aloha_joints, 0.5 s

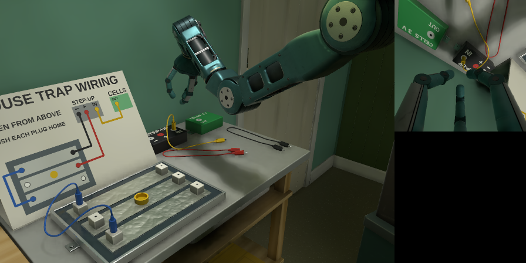R joints -7 49 79 -30 -98 -112, 674 39 160, 26 18 -95, -41 91 6, 29, tips 0 -23 152, 20 12 152, -20 12 152. Torso joints 676. Camera -305 535 510, 80 -46 -40, -50 -87 0
[-0.122, 0.851, 1.373, -0.530, -1.716, -1.962, 0.20, 0.000, -0.023, 0.152, 0.020, 0.012, 0.152, -0.020, 0.012, 0.152, 0.676]

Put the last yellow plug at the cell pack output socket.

[-0.091, 0.657, 1.681, -0.512, -1.806, -1.435, 0.20, 0.000, -0.022, 0.152, 0.021, 0.012, 0.152, -0.020, 0.012, 0.152, 0.677]
